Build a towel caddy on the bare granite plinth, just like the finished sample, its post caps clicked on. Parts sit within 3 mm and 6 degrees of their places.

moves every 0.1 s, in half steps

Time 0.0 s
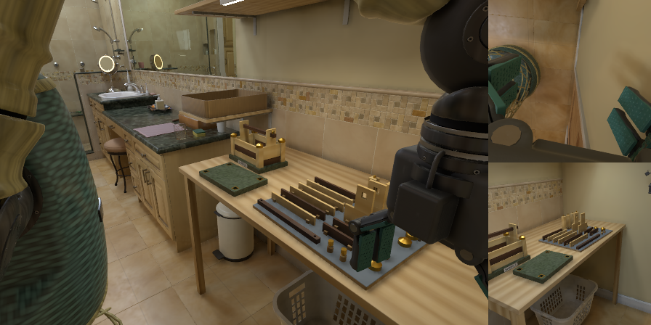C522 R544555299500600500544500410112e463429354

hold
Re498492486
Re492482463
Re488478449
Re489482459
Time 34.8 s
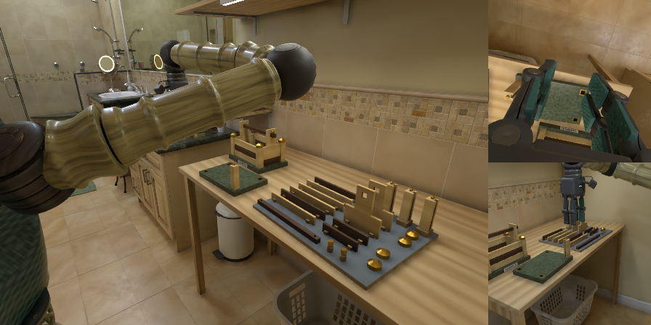C522 R445555494500600499446501584044e526510404

R500500500 B571498475
B572498476
B571498477
B571498476
B569498477
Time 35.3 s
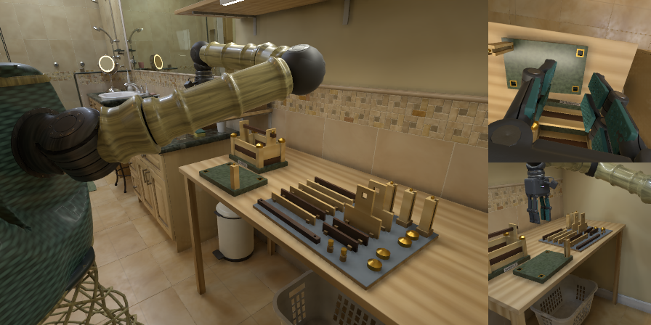C522 R465555523500600499455501589044e536510425

B566499478
B563499479
B558499480
B552499481
B546499484
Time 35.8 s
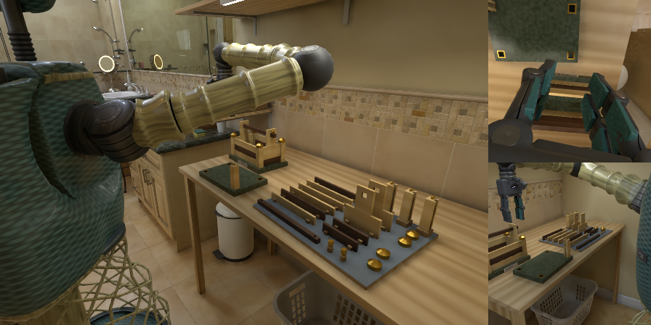C522 R481556544500600499461501592044e546510443

B540499486
B533499489
B526500492
R497498499 B518500495
B510500497
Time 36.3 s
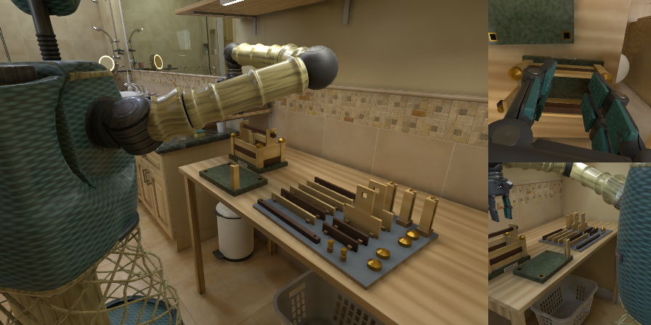C522 R491556556499600499465501594044e552510452

B503500496
B500500490
B499500480
B500500470
R501500497 B500500461
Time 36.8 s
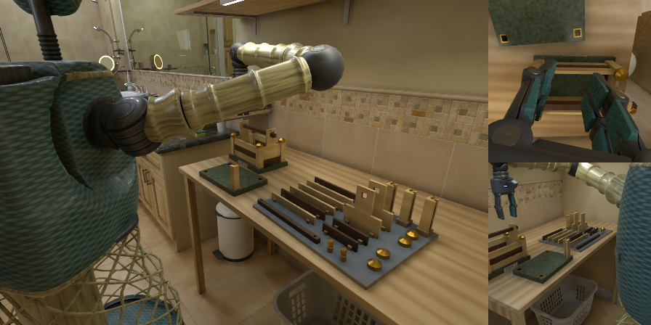C522 R498556547500600499471501596044e553510443

B500500452
B499500445
R499498498 B500500437
R499498498 B500500431
B500500426
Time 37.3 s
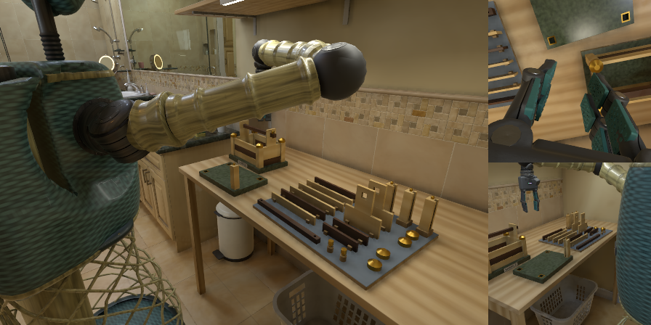C522 R522556515499600499493501600044e551510403

B500500422
R497498499 B500500420
B500500419
B500500419
B500500421
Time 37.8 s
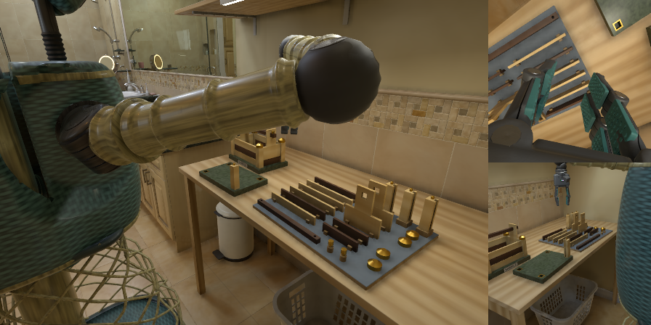C522 R539556466499600499523501597044e534510351

B500500425
B499499428
B499499434
B500499440
B500499447
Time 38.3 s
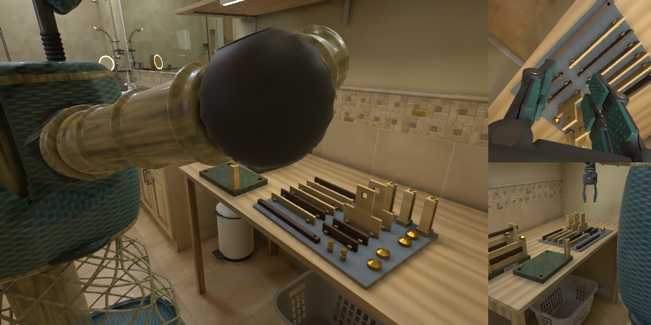C522 R542555422499600500547501588044e507510311

B500499457
R499500504 B500499466
B500499477
B500499486
R499500504
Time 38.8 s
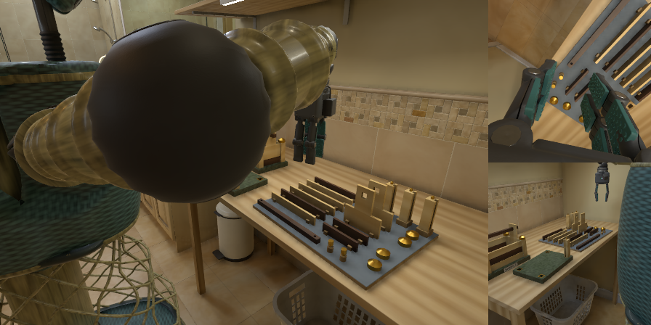C522 R540556406499600500555501583044e493510296

hold
hold
R501498502
hold
hold
R513492506 B500500500
